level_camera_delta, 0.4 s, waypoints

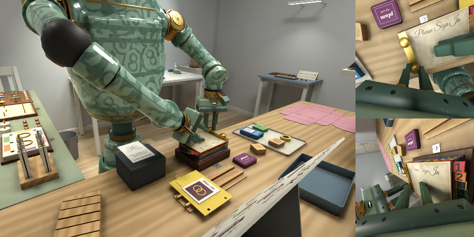R 103 315 660, 65 54 54, -42 84 -34, 25. L 138 318 731, 1 100 -1, -99 1 -12, 21. Base. Camera 1212, 1 36 93, 100 -3 0

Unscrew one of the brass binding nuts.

R500501500500501501501 L500500499499389501479 B500500500
